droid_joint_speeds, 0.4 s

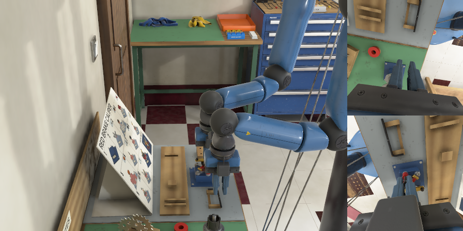R joints -36 8 89 0 -96 -53, 407 23 98, 0 0 -100, 100 -1 0, 9. L joints 3 -6 112 0 -106 86, 398 231 141, 0 0 -100, -100 1 0, 16. Torso joints 836. Base. Camera 556 1164 881, -2 -88 -47, -100 3 -1

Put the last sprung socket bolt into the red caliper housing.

[0.00, 0.00, -0.06, 0.00, 0.06, 0.00, 1.00, 0.00, 0.00, 0.00, 0.00, 0.00, 0.00, 0.83, 0.000, 0.000, 0.000, 0.000]
